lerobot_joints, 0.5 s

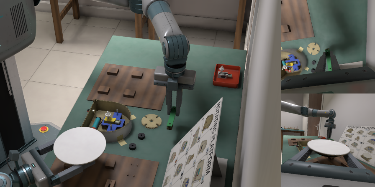R joints 56 59 -75 90 -1 43 -112, 657 -204 97, 31 95 1, 95 -31 0, 114. L joints 93 16 -94 57 -86 88 -26, 773 129 78, 0 0 -100, 92 40 0, 17. Torso joints 616. Base. Camera 1410 -852 1093, -48 61 -63, 79 61 -2
{"right_j1.pos": 55.9, "right_j2.pos": 58.9, "right_j3.pos": -75.2, "right_j4.pos": 90.2, "right_j5.pos": -0.8, "right_j6.pos": 42.9, "right_j7.pos": -112.4, "right_grip.pos": 89, "left_j1.pos": 92.7, "left_j2.pos": 16.0, "left_j3.pos": -93.8, "left_j4.pos": 56.8, "left_j5.pos": -86.4, "left_j6.pos": 88.5, "left_j7.pos": -25.8, "left_grip.pos": 14, "t1.pos": 615.6, "forward.pos": 0.0, "left.pos": 0.0, "turn_left.pos": 0.0}

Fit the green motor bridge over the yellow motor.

{"right_j1.pos": 56.1, "right_j2.pos": 58.9, "right_j3.pos": -75.3, "right_j4.pos": 90.2, "right_j5.pos": -1.0, "right_j6.pos": 42.9, "right_j7.pos": -112.1, "right_grip.pos": 87, "left_j1.pos": 95.3, "left_j2.pos": 20.9, "left_j3.pos": -93.7, "left_j4.pos": 86.0, "left_j5.pos": -85.2, "left_j6.pos": 88.4, "left_j7.pos": -1.7, "left_grip.pos": 13, "t1.pos": 615.4, "forward.pos": 0.0, "left.pos": 0.0, "turn_left.pos": 0.0}
